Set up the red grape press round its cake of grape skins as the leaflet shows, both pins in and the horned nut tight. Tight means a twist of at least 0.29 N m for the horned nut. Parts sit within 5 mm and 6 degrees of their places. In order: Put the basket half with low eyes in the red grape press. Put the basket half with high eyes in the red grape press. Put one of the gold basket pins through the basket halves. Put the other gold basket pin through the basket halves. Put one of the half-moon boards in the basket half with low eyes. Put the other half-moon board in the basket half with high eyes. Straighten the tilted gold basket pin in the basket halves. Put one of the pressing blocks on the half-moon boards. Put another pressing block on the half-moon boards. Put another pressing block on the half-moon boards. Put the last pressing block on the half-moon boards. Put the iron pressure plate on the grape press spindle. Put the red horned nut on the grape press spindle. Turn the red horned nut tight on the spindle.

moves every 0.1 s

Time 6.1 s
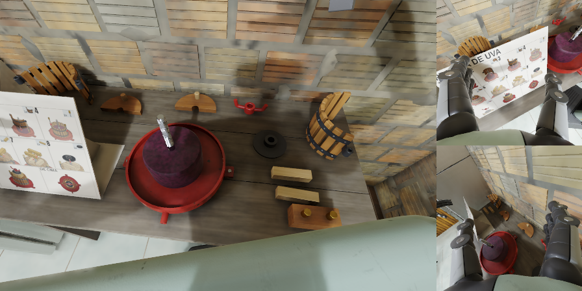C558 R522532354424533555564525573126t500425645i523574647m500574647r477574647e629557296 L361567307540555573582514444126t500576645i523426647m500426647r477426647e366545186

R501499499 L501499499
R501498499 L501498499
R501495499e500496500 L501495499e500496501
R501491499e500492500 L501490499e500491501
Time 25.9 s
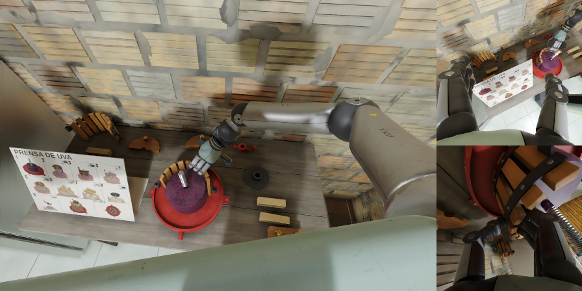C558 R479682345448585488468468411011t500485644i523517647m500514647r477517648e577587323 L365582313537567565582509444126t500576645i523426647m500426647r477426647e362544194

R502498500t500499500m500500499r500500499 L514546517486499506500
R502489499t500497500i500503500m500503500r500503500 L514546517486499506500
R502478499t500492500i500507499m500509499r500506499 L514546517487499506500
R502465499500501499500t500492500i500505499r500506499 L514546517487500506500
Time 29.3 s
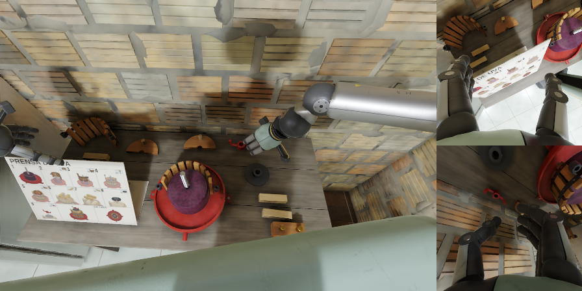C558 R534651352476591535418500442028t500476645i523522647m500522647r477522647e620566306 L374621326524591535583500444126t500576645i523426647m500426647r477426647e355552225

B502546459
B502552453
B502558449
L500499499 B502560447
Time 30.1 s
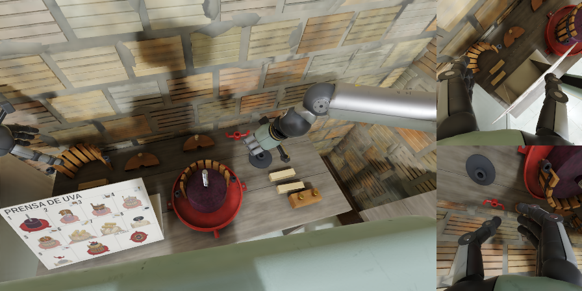C558 R534651352476591535418501442028t500476645i523522647m500522647r477522647e623566308 L375622327524590535583500444126t500576645i523426647m500426647r477426647e358552225

B502551453
B501544460
B501537467
B500529474
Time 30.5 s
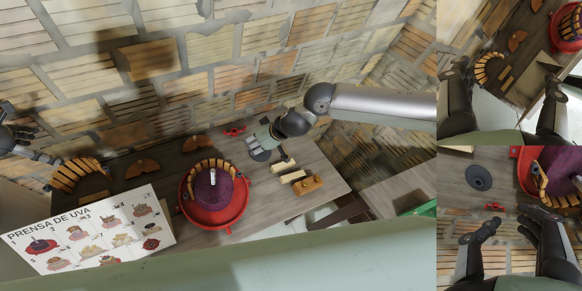C558 R535651352476591535418501442028t500476645i523522647m500522647r477522647e623566306 L375622326524590535583500444126t500576645i523426647m500426647r477426647e357552226

B500519483
B500510491
hold
hold
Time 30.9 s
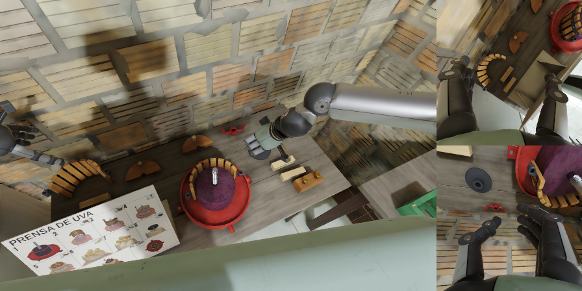C558 R535651352476591535418500442028t500476645i523522647m500522647r477522647e622566304 L375622326524590535583500444126t500576645i523426647m500426647r477426647e355552227

hold
hold
hold
R500499499 L497511505501508508500t500498500i500502500m500502500r500502500
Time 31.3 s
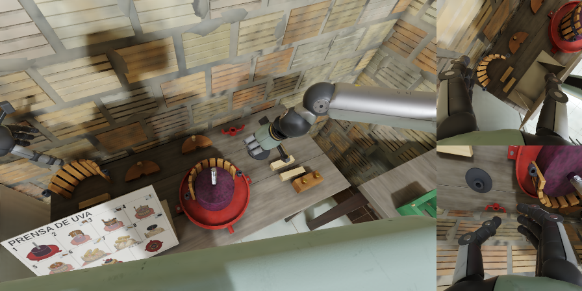C558 R534651352476591535418500442028t500476645i523522647m500522647r477522647e621566304 L374622326523591535582502443126t500576645i523426647m500426647r477426647e355552227

L495524512503515516500t500494500i500506500m500506500r500506500
L494533517502520521500t500491500i500509500m500509500r500509500
L493538519501522524500t500490500i500510500m500510500r500510500
L492542521500522526500t500490500i500510500m500510500r500510500
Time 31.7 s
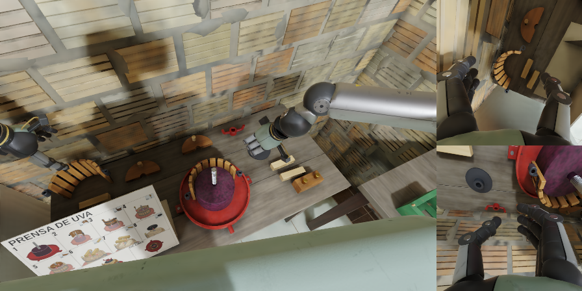C558 R534651352476591535418500442028t500476645i523522647m500522647r477522647e621566304 L370638334503594533556525421111t500566645i523437647m500437647r477437647e355557237

L491545521499522527500t500492500i500510500m500510500r500510500
L490546522497522527500t500494500i500511500m500511500r500511500
L490547523495521527500t500494500i500511500m500511500r500511500e516522544
L490548523493520527500t500494500i500511500m500511500r500511500
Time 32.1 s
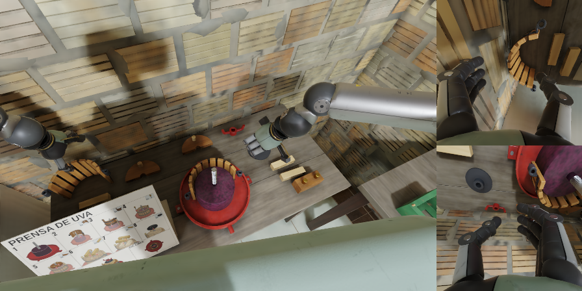C558 R534651352476591535418501442028t500476645i523522647m500522647r477522647e621566304 L365659345476592530515534407090t500558646i523450647m500450647r477450647e360566254

L491545521493519524500t500492499i500511500m500511500r500511500
L494542514494514518500t500492499i500511500m500511500r500511500
L497533507496509512500t500491500i500512500m500512500r500512500
L499518502t500491500i500512500m500512500r500512500
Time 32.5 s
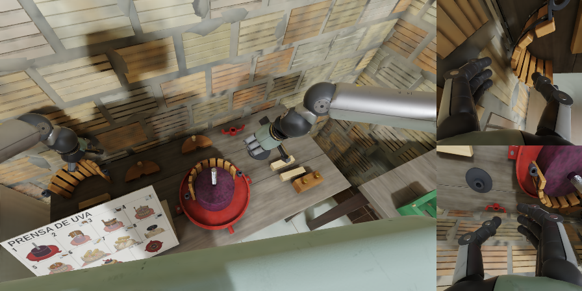C558 R534651351476591535418500442028t500476645i523522647m500522647r477522647e621566303 L362675350460588527490525404068t500549645i523463647m500463647r477463647e368575266

R500499498 L500505499500501502500t500490500i500512500m500512500r500512500
Lt500490500i500505500m500505500r500505500
Lt500490500i500505500m500505500r500505500
Lt500489500
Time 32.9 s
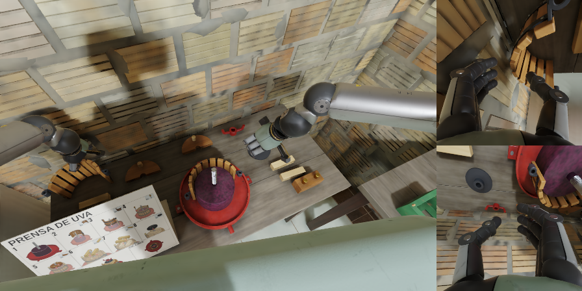C558 R534651352476591535418500442028t500476645i523522647m500522647r477522647e621566304 L362676350460587528490526404049t500539645i523472647m500472647r477472647e369576267

Lt500489500
L500499500t500497499i500503499m500503499r500503499
L500499500t500490497i500506498m500506498r500506498
L500499500t500497500i500500499m500500499r500500499
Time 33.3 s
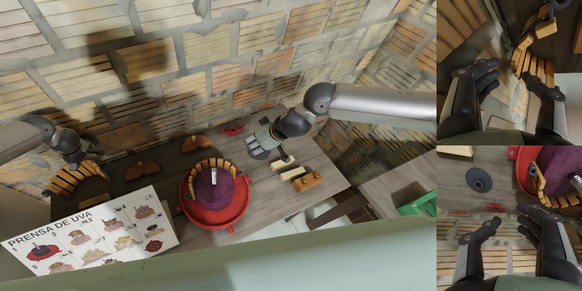C558 R534651352476591535418500442028t500476645i523522647m500522647r477522647e621566304 L362676351460587528490526404035t500529644i523476646m500476646r477476646e369576267

Lt500496500i500501500m500501500r500501500
Lt500500501i500497501m500497501r500497501
hold
L501505499t500498501i500502501m500502501r500502501
L501517499500501500500t500495500i500504500m500504500r500504500
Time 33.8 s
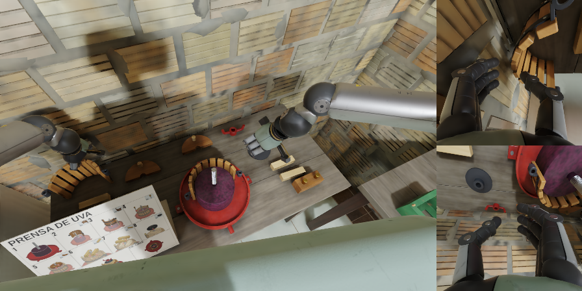C558 R534651352476591535418500442028t500476645i523522647m500522647r477522647e621566304 L362677351460587528490526404036t500528645i523474647m500474647r477474647e369577268

L501524499i500505500m500505500r500505500
L500523499t500495500i500505500m500505500r500505500
L500518499t500495500i500505500m500505500r500505500e507507506
L501515498t500495500i500505500m500505500r500505500
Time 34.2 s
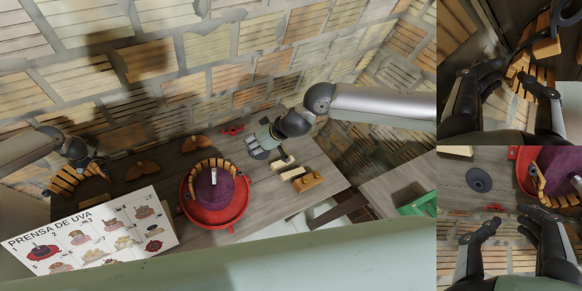C558 R534651352476591535418500442028t500476645i523522647m500522647r477522647e621566304 L362687351460587528489525404024t500523645i523480647m500480647r477480647e372581269

L501508499t500495500i500505500m500505500r500505500
L501504499t500495500i500505500m500505500r500505500
Lt500495500i500505500m500505500r500505500
Lt500495500i500505500m500505500r500505500
